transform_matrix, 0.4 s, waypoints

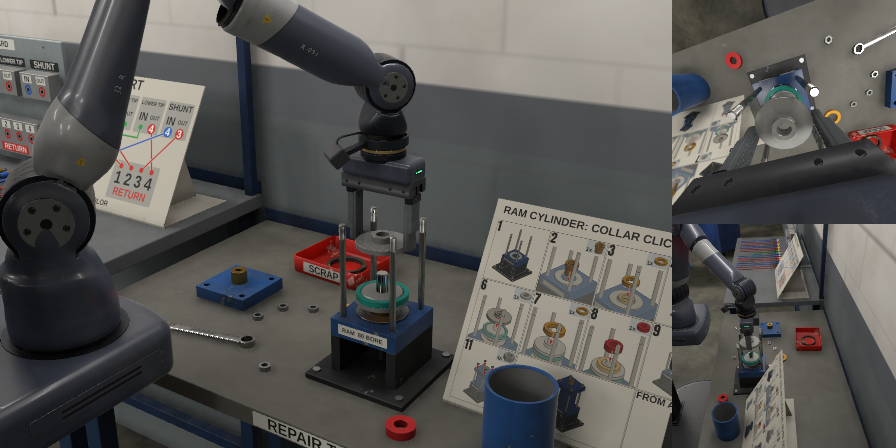R 406 -283 221, 0 0 -100, 0 100 0, 78. Base. Camera -528 -850 665, 77 53 -36, 57 -82 -2
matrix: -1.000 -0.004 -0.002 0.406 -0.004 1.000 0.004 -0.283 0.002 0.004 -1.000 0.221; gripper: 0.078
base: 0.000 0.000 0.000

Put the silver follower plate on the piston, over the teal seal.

matrix: -1.000 -0.004 0.002 0.406 -0.004 1.000 0.003 -0.283 -0.002 0.003 -1.000 0.183; gripper: 0.064
